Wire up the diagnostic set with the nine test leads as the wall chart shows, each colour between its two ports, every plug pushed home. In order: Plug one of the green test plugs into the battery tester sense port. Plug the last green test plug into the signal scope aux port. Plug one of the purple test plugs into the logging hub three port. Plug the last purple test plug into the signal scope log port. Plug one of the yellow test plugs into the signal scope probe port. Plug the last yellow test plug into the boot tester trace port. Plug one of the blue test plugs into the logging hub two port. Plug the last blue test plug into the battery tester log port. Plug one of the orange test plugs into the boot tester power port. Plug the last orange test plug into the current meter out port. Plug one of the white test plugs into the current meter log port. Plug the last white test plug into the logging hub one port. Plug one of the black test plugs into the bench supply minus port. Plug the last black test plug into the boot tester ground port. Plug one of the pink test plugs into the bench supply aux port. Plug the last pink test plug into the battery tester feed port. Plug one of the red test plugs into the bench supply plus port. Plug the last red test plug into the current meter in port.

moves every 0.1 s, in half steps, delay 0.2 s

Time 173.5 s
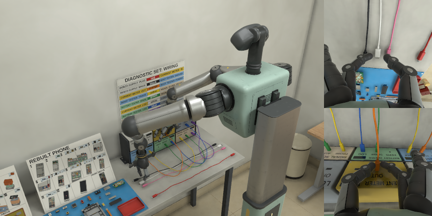C530 R501790666486598514424498435009t500485643i523578645m500512647r477578645e577684659 L465812593499600501558501419024t500522645i523398629m500480647r477398629e464689537

hold
Rt500498501i500512493m500503500r500511494
Rt500498502i500517490r500514492
R506496499i500517489m500503501r500518489e496494495
R509488494i500513491r500514491
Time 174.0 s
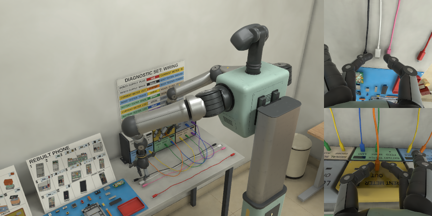C530 R501790666486598514424498435015t500483643i523587641m500515646r477586641e577684659 L465812593499600501558501418024t500522645i523398629m500480647r477398629e464689537

R512476486i500509493r500511492
R521462476t500499500i500507495
R530452463500502500500t500498500m500502500r500503497
R545452458500506500500t500497500m500503500
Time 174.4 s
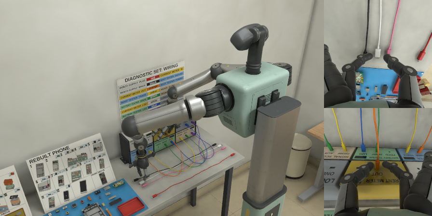C530 R502787664486598514424498435018t500482645i523599632m500517647r477600631e577681660 L465812593499600501558501419024t500522645i523398629m500480647r477398629e464689537

R556462456498512499500r500501499
R563484475497524501500
R564508498496532499500e530508527
R564520509494536501500
